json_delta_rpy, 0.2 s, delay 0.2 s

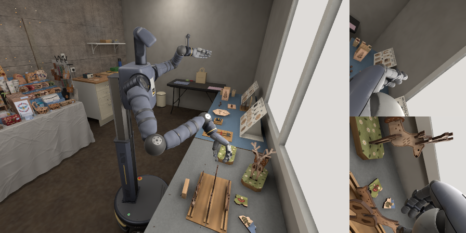R 524 -385 204, -10 -56 -82, 98 -18 0, 20, tips 15 29 124, 21 64 126, 4 65 125, -12 65 122, -28 67 109. L 514 291 669, 96 -25 -14, -25 -97 0, 96, tips 15 12 123, 21 -106 124, 4 -106 125, -13 -107 122, -28 -104 102. Base. Camera 300 -1036 744, -2 90 -43, 100 4 3

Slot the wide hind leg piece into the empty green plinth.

{"right": {"position": {"x": -0.9, "y": 1.7, "z": -9.0}}}
